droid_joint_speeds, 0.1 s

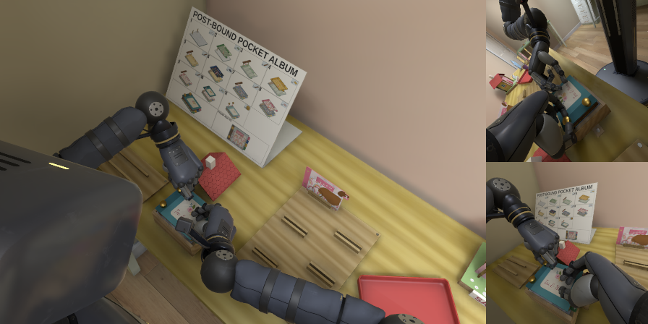R joints 47 24 -97 114 -9 -60 133, 406 103 89, 8 70 -71, 100 -9 2, 8, tips 15 35 124, 23 58 126, 7 58 126, -10 40 66, -21 39 60. L joints 31 29 -29 85 76 -99 -86, 467 179 68, 0 0 -100, 42 91 0, 4, tips 20 -33 106, 18 -59 109, 7 -44 63, -10 -42 57, -22 -42 51. Torso joints 766. Base. Camera 61 -177 896, 54 26 -80, 45 -89 2

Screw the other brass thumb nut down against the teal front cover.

[0.00, 0.00, 0.00, 0.02, 0.00, -0.02, 0.00, 0.91, 0.000, 0.000, 0.000, 0.000, 0.000, 0.000, 0.000, 0.000, 0.000, 0.000, 0.000, 0.000, 0.000, 0.000, 0.000, 0.13, -0.01, -0.15, -0.13, 0.09, -0.17, -0.29, 1.00, 0.000, 0.000, 0.000, 0.002, 0.006, -0.012, 0.000, 0.000, 0.000, 0.000, 0.000, 0.000, 0.000, 0.000, 0.000, -0.004, 0.000, 0.000, 0.00]
